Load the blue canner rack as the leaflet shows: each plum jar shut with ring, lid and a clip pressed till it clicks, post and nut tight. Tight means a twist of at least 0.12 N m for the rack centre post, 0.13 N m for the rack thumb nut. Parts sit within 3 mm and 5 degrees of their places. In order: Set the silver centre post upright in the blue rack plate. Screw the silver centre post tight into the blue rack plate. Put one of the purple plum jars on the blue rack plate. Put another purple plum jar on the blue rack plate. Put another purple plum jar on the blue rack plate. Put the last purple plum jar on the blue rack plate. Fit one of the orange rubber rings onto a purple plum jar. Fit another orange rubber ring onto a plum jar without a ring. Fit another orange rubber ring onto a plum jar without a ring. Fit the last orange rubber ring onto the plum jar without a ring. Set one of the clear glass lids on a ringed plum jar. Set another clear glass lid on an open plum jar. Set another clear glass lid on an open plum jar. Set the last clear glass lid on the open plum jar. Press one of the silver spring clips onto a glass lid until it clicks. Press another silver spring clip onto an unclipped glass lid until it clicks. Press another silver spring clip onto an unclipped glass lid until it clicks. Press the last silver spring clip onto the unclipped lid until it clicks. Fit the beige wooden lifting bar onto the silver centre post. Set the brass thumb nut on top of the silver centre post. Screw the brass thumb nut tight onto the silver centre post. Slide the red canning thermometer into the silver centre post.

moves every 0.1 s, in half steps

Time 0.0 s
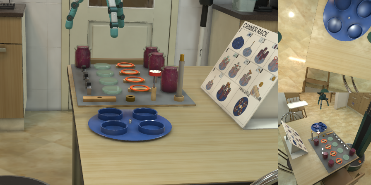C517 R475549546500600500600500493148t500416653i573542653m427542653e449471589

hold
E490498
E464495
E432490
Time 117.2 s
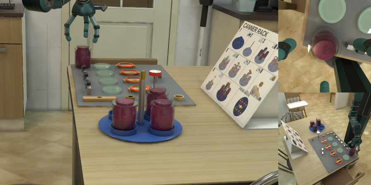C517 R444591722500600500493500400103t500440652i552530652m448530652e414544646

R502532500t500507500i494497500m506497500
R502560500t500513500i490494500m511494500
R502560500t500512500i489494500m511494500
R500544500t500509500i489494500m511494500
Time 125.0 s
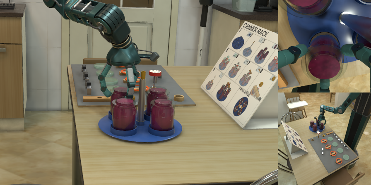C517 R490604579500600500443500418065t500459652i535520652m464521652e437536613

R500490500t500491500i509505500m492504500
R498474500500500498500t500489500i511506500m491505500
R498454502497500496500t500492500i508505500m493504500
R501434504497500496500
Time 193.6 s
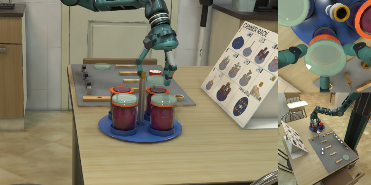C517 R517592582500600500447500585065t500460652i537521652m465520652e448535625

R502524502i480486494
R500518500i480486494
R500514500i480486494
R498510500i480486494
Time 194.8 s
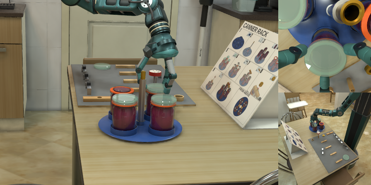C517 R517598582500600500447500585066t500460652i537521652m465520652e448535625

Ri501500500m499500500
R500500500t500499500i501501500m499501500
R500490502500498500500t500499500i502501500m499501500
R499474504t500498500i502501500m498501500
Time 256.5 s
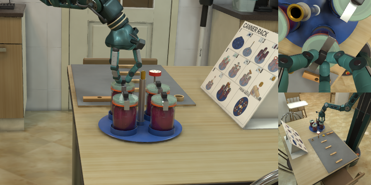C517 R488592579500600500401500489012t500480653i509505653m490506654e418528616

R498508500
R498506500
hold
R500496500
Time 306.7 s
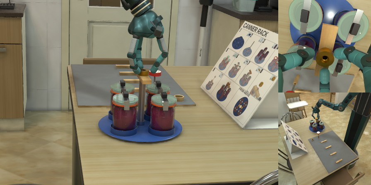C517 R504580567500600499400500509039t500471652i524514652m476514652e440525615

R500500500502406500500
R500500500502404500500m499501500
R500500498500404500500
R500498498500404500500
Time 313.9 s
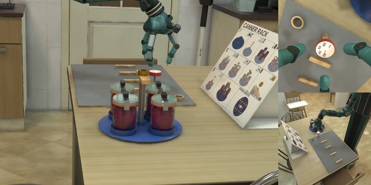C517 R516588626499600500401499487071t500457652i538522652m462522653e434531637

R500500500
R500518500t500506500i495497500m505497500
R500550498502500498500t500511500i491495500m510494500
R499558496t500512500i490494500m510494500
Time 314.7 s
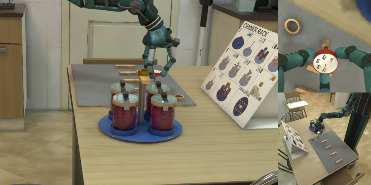C517 R516599626500600500401500487039t500474653i525514653m476514653e435531637

Rt500510496i487493495m514492494
Rt500521491i475486487m525485486
Rt500526486i468482480m532482479
Rt500524488i470483482m530483481
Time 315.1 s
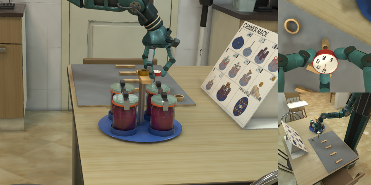C517 R516599625500600500401500487035t500475652i523513652m477513652e435531637

R500496500i472484483m529483482
R500490500i471483482
R500474500m530483481
R500456500
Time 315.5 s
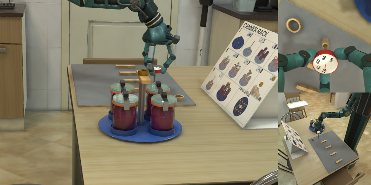C517 R516595625501600500401501487035t500476652i523513652m477513652e434531637

R499440494
R495428485
R493430465
R489440439500502502500
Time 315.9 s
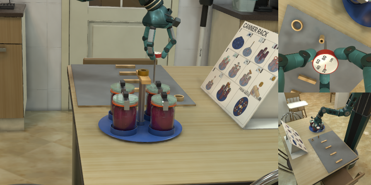C517 R515581620501600500401501487035t500476652i523513652m477513652e434531636

R484446413500504502500
R481444396500504500500
R479438390500504500500
R480432392
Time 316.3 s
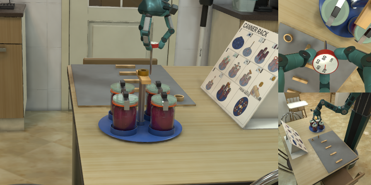C517 R511568598501600501401501490035t500476652i523513652m477513652e437529629

R481428396500504502500
R481432396
R482444402498504500500
R482462414498504500500
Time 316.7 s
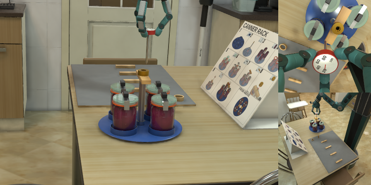C517 R507555576501600500400501493035t500476652i523513652m477513652e442524616

R485478432
R491490451
R495496472
R498500488498502500500
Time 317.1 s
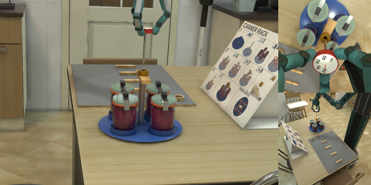C517 R505553567501600500400501493035t500476652i523513652m477513652e444521609

hold
R500500502
hold
hold
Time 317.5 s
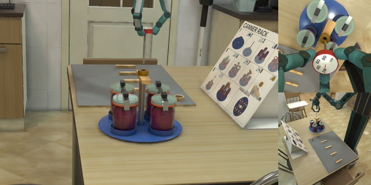C517 R505553567501600500400501494035t500476652i523513652m477513652e444521609

R501512504502500502500
R501524506
R501526504
R500524502
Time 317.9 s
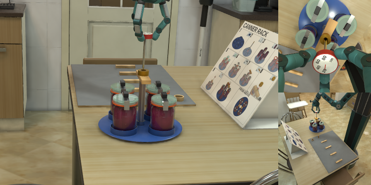C517 R505557568500600501400500494035t500476652i523513652m477513652e444522610

R500522502
R500524500
R498534500
R498546500
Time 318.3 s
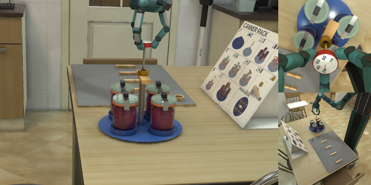C517 R505564568500600501400500494035t500476652i523513652m477513652e442523611

R498554500
R498558500
R498554500
R498544500
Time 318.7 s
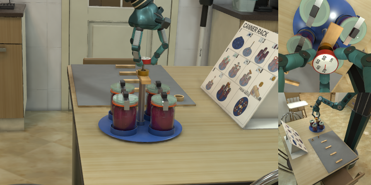C517 R505576568500600501400500494035t500475652i523513652m477513652e441524613

R498532500
R498520500
R498512500t500524488i470483482m530482481
R498508500
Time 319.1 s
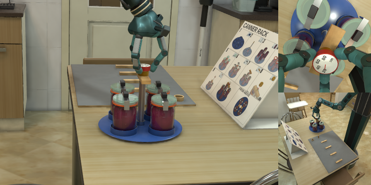C517 R505580567500600501400500494035t500475652i523513652m477513652e441524613

R498504500
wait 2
Rt500513495i484491493m517490493
R498500500500502500500t500499500i499500500m501500500
Ri501500500m499500500
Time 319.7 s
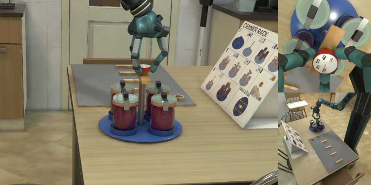C517 R504580567500600501400500495038t500474652i524514652m476514653e440524613

R500496500500498500500t500499500i501501500m499501500
R505482503t500499500i501501500m499501500
R511464504500498500500t500498500i502501500m498501500
R524440508500496500500t500491500i507504500m493504500
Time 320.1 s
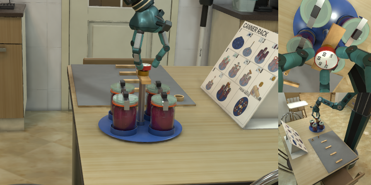C517 R506575568500600501400500493043t500471653i526515652m474515653e441524613

R535422514500492500500t500486500i514508500m489507500
R541420515500490500500t500483500i516509500m485509500
R539426513500492500500t500482500i516509500m484509500
R530442511500494502500i509505500
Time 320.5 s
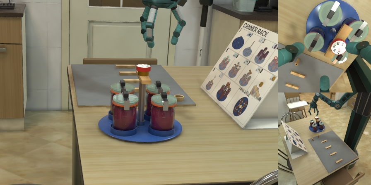C517 R514558571500600500401500487082t500451653i543525653m458524653e448520610

R520462508
R509482504500498500500
hold
hold
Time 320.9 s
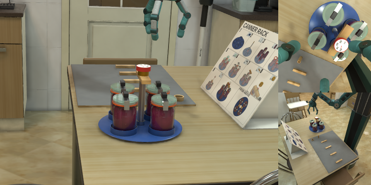C517 R516555572500600500401500485089t500447653i546526653m454526653e451518609

R500500500
hold
hold
hold
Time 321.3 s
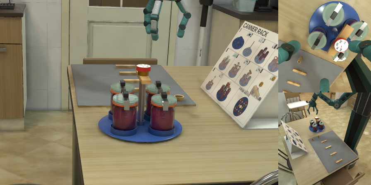C517 R516555572500600500401500485089t500447653i546526653m454526653e451518609

hold
hold
hold
hold
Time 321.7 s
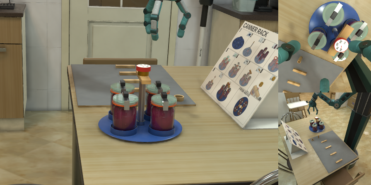C517 R516555572500600500401500485089t500447653i546526653m454526653e451518609

done
